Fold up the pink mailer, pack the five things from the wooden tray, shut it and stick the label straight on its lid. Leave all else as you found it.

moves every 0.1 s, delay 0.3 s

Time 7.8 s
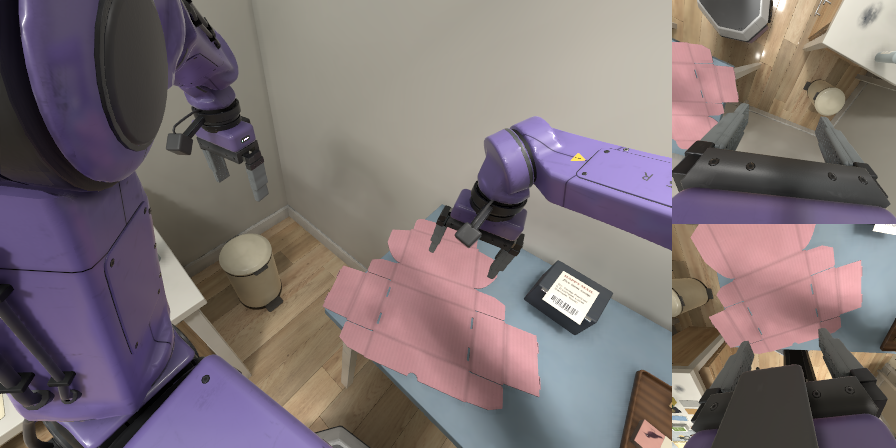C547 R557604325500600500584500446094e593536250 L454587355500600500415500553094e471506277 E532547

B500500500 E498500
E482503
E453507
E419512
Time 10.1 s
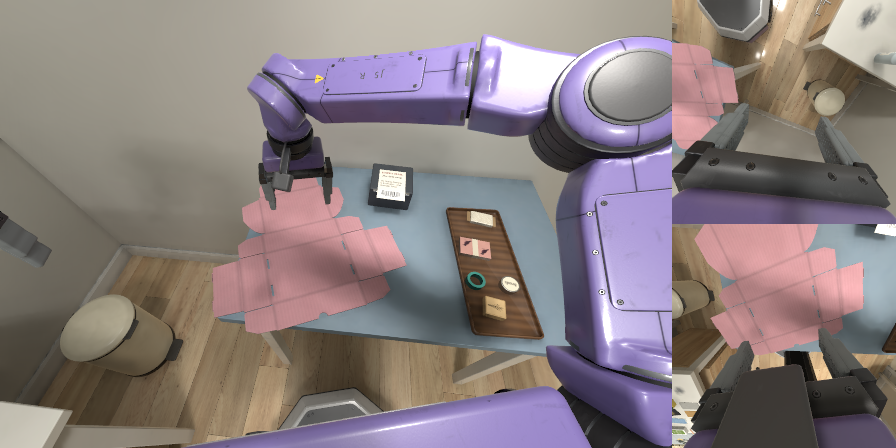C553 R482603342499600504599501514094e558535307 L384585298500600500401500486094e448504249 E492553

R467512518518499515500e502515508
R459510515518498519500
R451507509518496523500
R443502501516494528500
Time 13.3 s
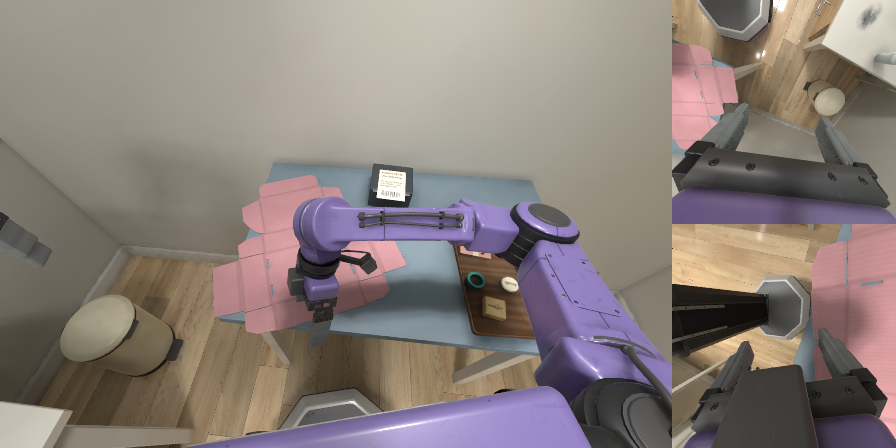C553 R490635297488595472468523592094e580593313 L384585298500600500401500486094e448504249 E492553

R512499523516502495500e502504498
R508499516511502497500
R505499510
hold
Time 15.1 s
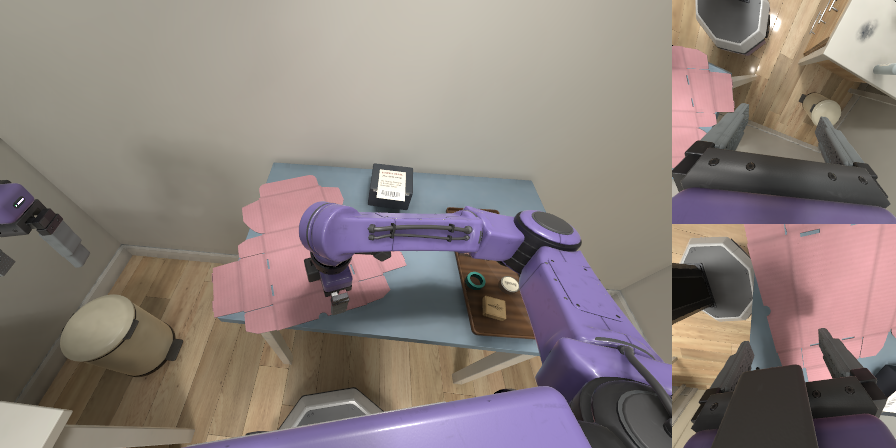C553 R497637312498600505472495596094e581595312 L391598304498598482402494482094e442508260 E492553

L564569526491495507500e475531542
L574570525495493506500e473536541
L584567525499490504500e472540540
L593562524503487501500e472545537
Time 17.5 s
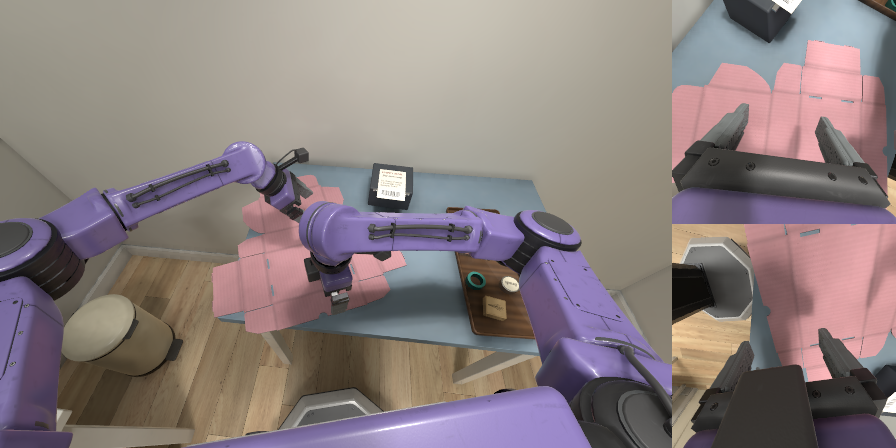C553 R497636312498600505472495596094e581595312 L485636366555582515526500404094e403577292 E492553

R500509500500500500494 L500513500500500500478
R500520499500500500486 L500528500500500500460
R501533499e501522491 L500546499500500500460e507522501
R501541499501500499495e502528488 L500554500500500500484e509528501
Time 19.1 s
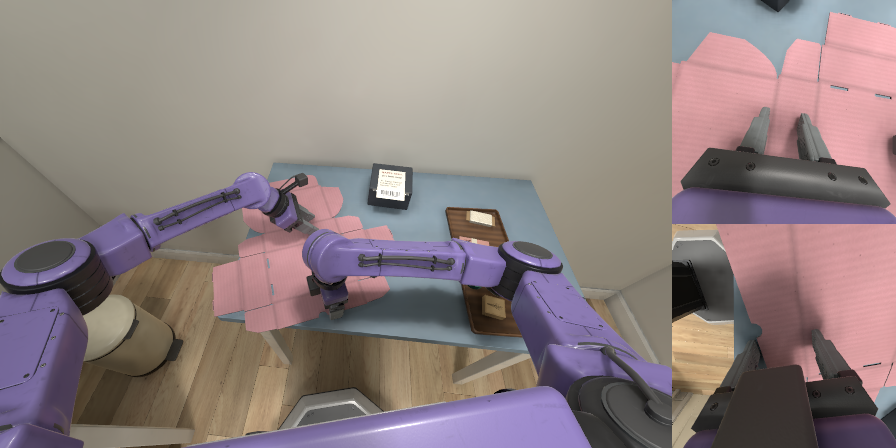C553 R497658315499600505472495596076e580608307 L484656367556581517528501404040e406587294 E492553

R496450514507500503500e499474512
R494443519509500503500e497469514
R492439526510500503500e495466515
R491439532512500503500e493465514
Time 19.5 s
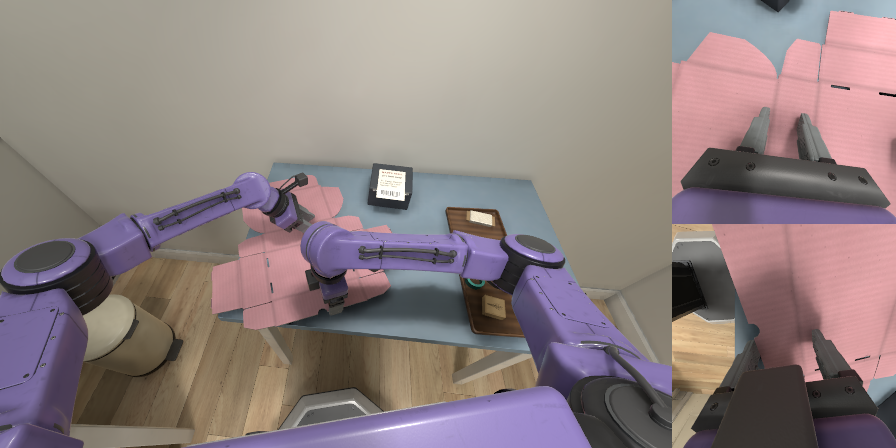C553 R496650316499600507472493596077e580603310 L484656367556581517528501404040e406587294 E492553

R489443537513500504500e493470511
R489451537514500504500e493477508
R492468527514500504500
R497488511514500504500
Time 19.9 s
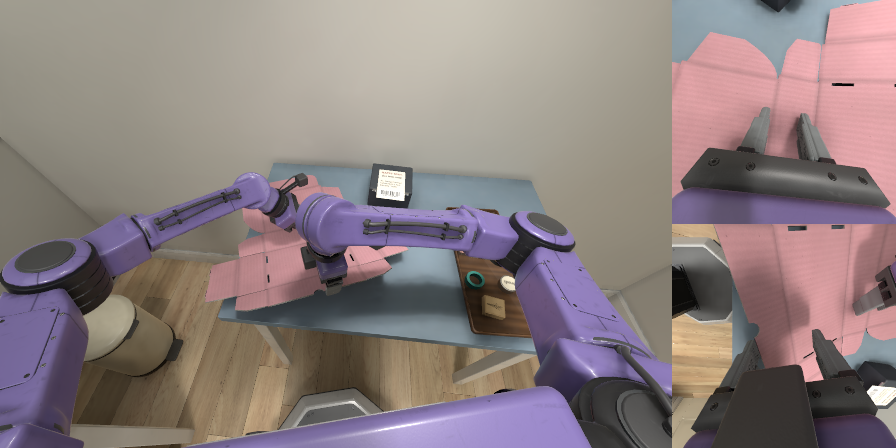C553 R494630323496599516472483594077e578592315 L484656368556581517528501404039e406587294 E492553

R504511490516500505500
R509529472517500506500e519524488
R512546462518500506500e520535483
R513558460516500505500e519542479
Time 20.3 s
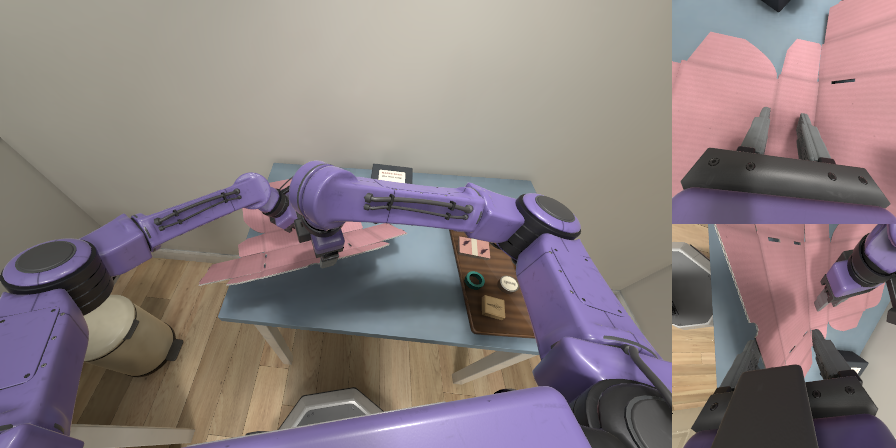C553 R492621328492595530472469591076e579589315 L484656367556581517528501404039e406588294 E492553

R511567466513500504500e516544476
R508569473509500503500e513539476
R504551484e509527483
R502529492
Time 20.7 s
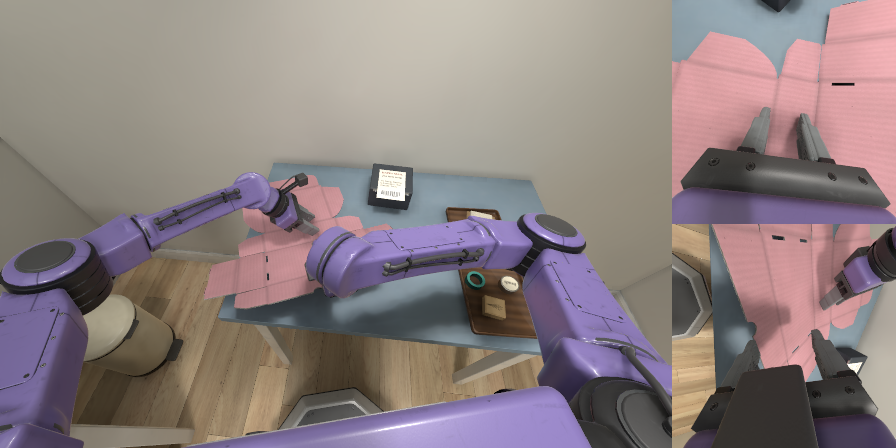C553 R496635317487587547475451584075e585601309 L484656367556581517529500404039e406587293 E492553

hold
hold
hold
hold
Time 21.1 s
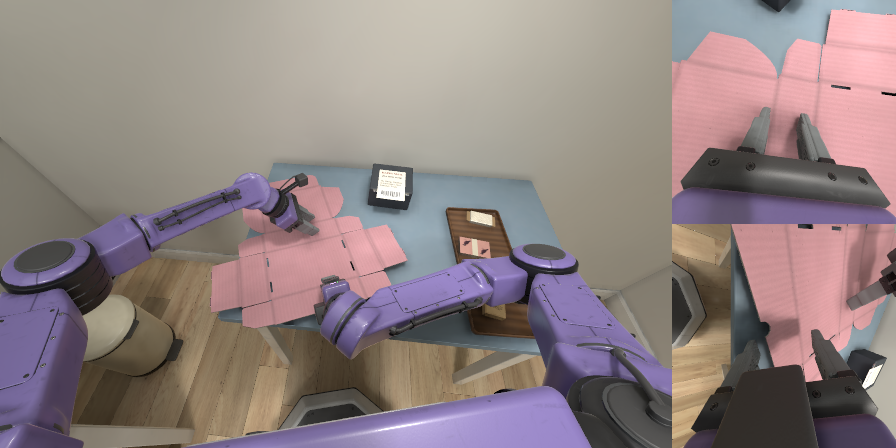C553 R498650311485584553476445580075e587608305 L484656367556581517529500404039e406587293 E492553

R498499507502500501490
R497497512503500501460
R496498514502500501460
R497500514501500500460
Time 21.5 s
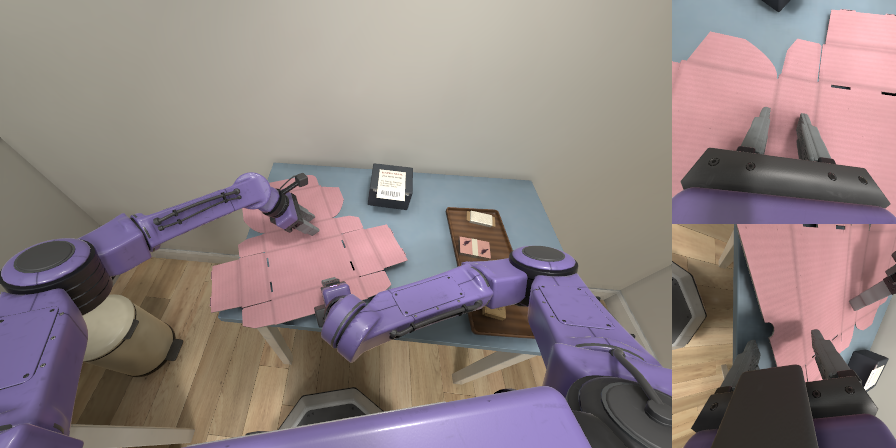C553 R498651311485584553476445580073e587608305 L484656367556581517529500404039e406587293 E492553

R497502510500500500466
R498503509
hold
R501502500497499499500 L500508497
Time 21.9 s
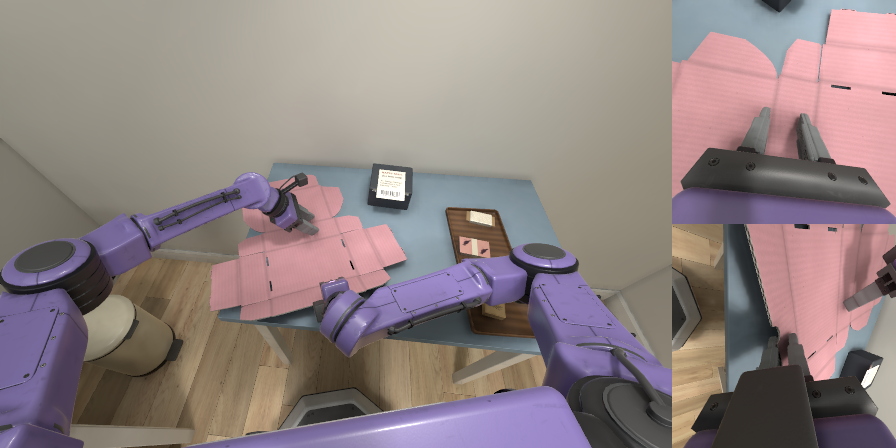C553 R497650315484582555477443579006e586607306 L484656368556581517529501404039e406587293 E492553

R500501501492499498500 L494499496
R500500503486499496500e497495504 L486487492e485492492
R498499507476500493500 L472477485500500500500e469488485
R497497510467501490500 L461470478501500497496e456486474
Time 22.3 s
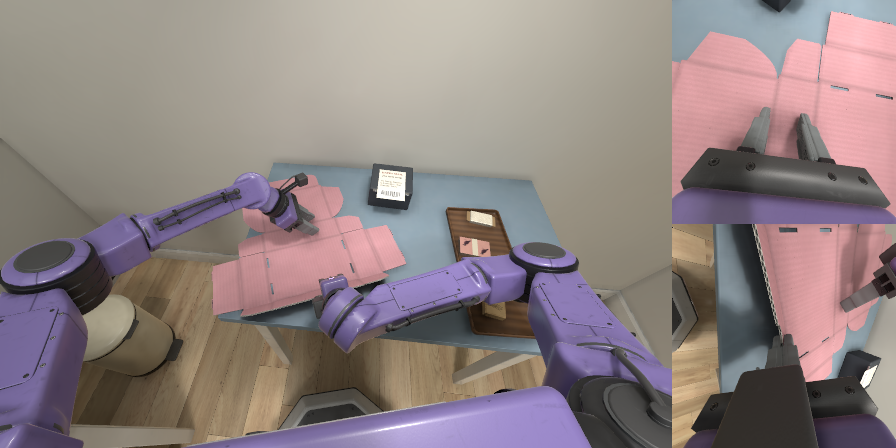C553 R496650315485583554476444579003e586607305 L484656367556581517529500404039e406587293 E492553

R496497513458501487500 L453474469501500495500e449489464
R495499515453501485500e468481518 L449483464501500494493e447495455
R495501516450501485500e459483518 L447488461501501493500e449498449
R494503516449501485500e451485516 L447491459501501493492e453499445
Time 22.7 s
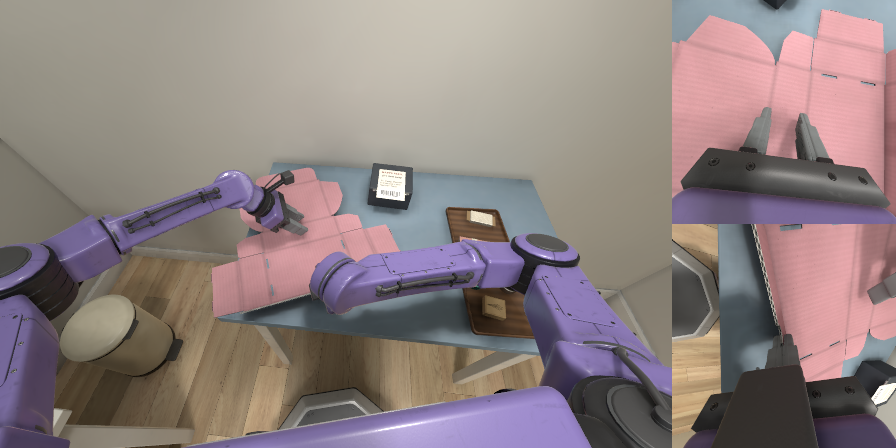C553 R496649318493596526472473592003e583602309 L473648361557580518529501404036e393583286 E492553

R495506515451501486500e445487513 L448491457502501493500e458499442
R495508513454501487500e439488509 L451493455502500493493e463498440
R496508511461501489500e439491504 L459497449501500494500e469497439
R496508509468501491500e442494499 L471503443501500495495e476497439
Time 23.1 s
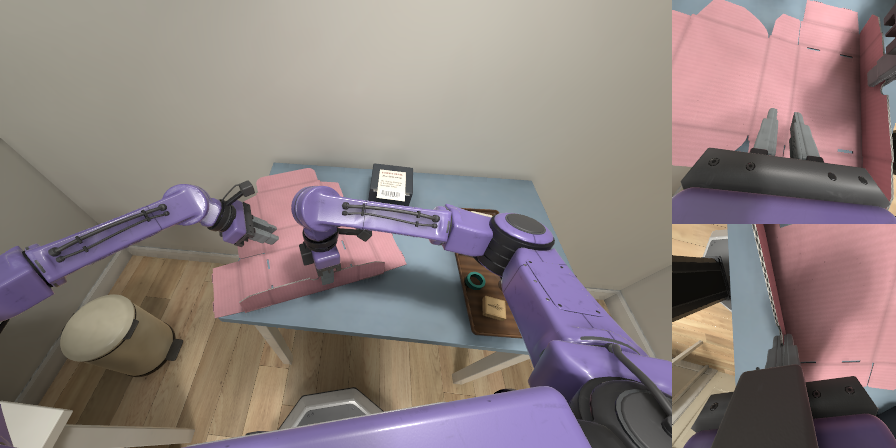C553 R494649323510595470473532591003e569597314 L456645347563576519529501404021e378583269 E492553

R498506506480501494500 L488510438
R499503503492501498500 L503515438500501498492
R501500499507500502500 L511515446
R502498495519500505500 L512513458
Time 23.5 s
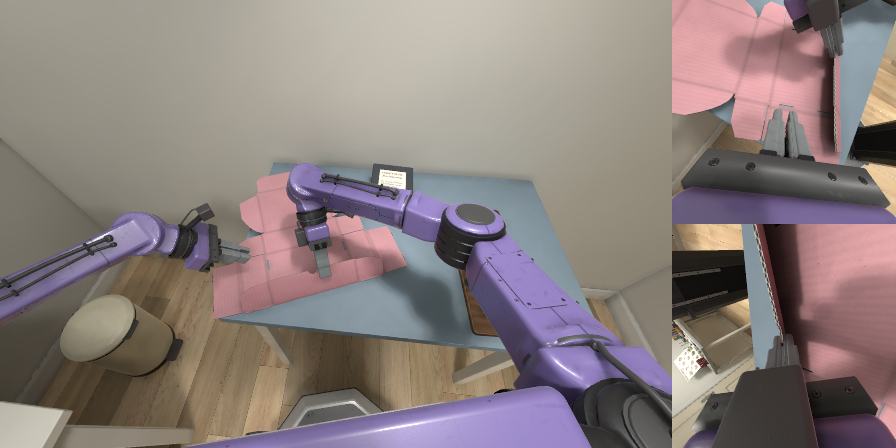C553 R493651326520574435479568571003e550594315 L446645330567571521529501404008e369582249 E492553

R504497492530500509500e554508500 L509509473
R504496489538500511500e560511496
R504496489541501513500e558513492
R504497489539500512500e549512490
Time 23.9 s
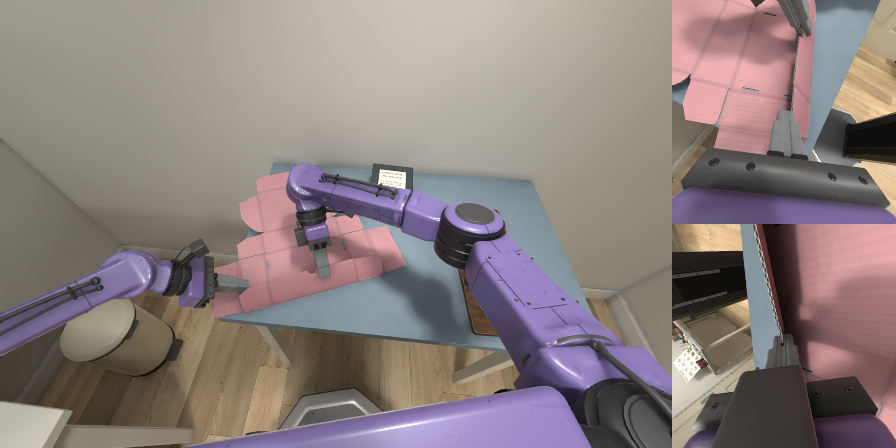C553 R493651325517583447476556580003e558594316 L448649316568570521529501404000e367581240 E492553

R503499492530500509500
R502501494521500506500
R501501497512500504500
R501502498
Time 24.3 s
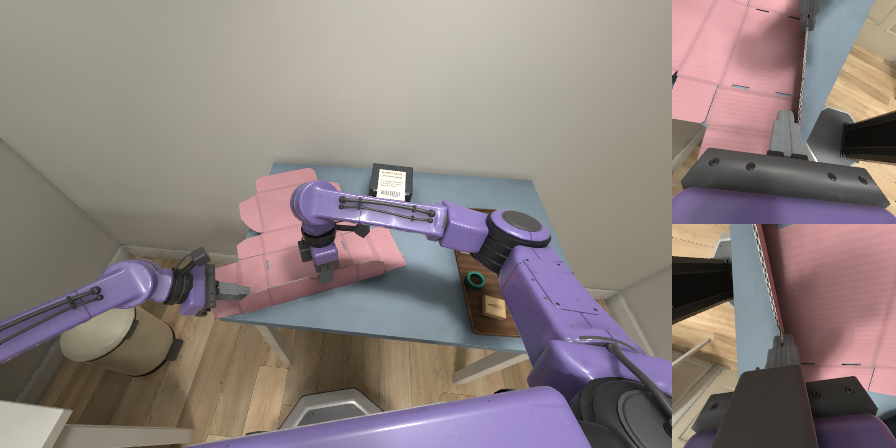C553 R494648322504599487472514595003e574597313 L449650314568571520528500404000e366581240 E492553

hold
R501502500500500500500
hold
hold
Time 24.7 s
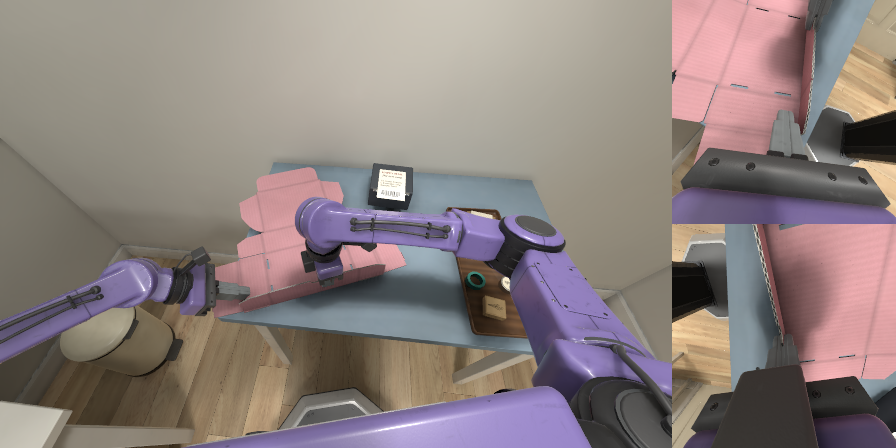C553 R495648320501600497472503596002e577598312 L449650314568571520528500404000e367581239 E492553

L505500492
L510500482
L514500471
L518499464
L526499466
L535499471
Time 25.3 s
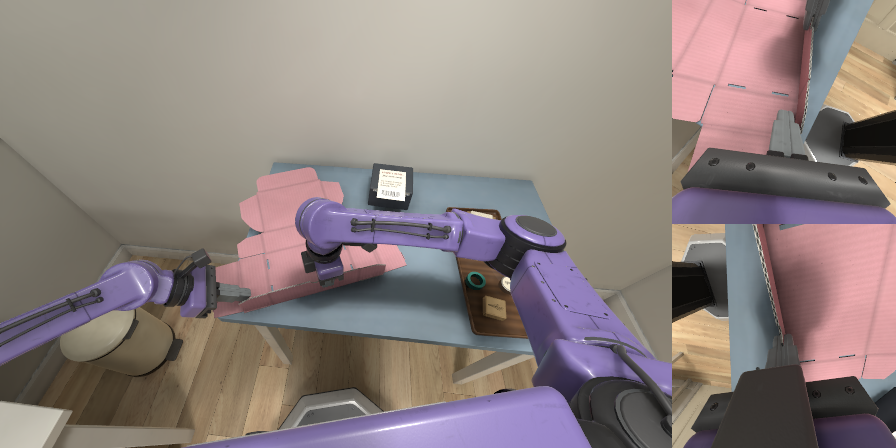C553 R495648320501600497472503596002e578598312 L451650311568571520528500404000e366580237 E492553

R500502501 L542499483
L545499495e506513532
L540499506
L533500512
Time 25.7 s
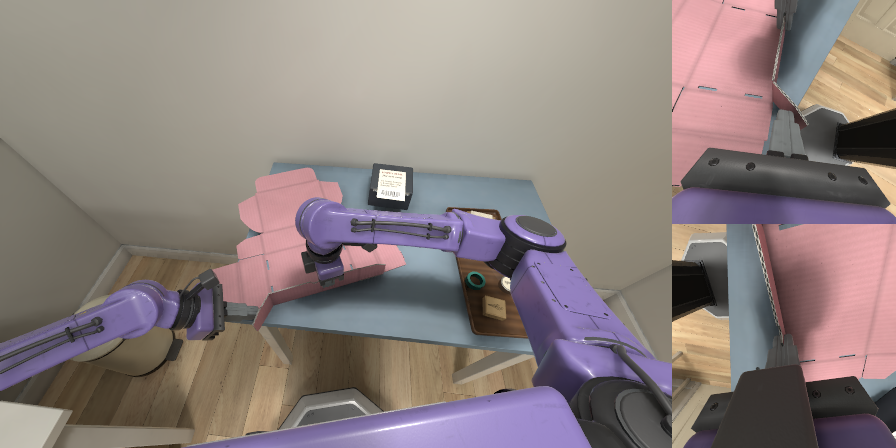C553 R495648320501600497471503596002e578598312 L459650301567571520529500404000e366580236 E492553

L521500511
L509499506
L490496498
L474491491
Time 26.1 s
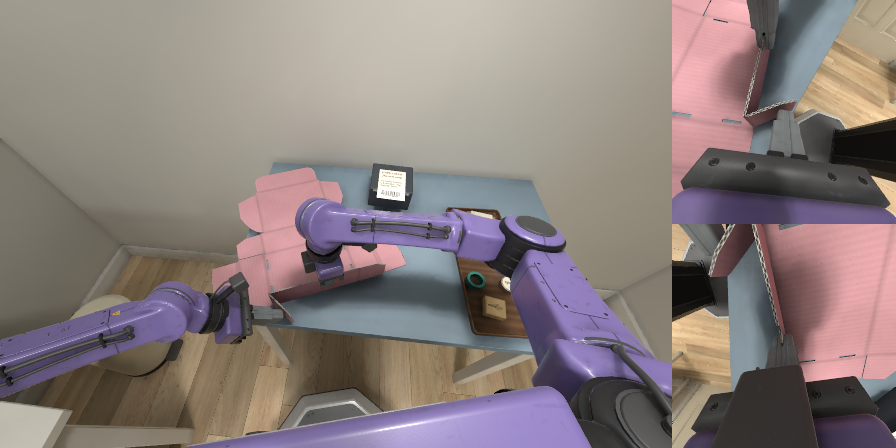C553 R495648320501600497471503596002e577598312 L472650302567571520528500404000e369584247 E492553

L456486486500499500500
L445483486498498499500
R501500500500500501500 L438480498494496497500
R501498500500500503500 L436477514489494493500
